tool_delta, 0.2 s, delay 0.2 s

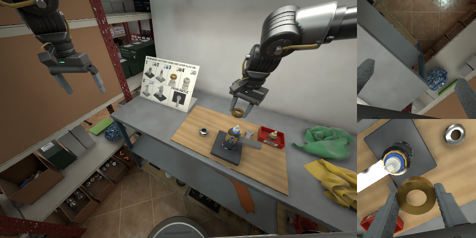R 252 328 384, 0 100 1, -69 0 73, 48. L -346 232 397, 0 100 0, -100 0 -4, 110. Base. Camera 541, 0 70 72, 100 0 0

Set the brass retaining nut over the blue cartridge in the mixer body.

R536469526500501468488 L500500500500500500500 B500500500
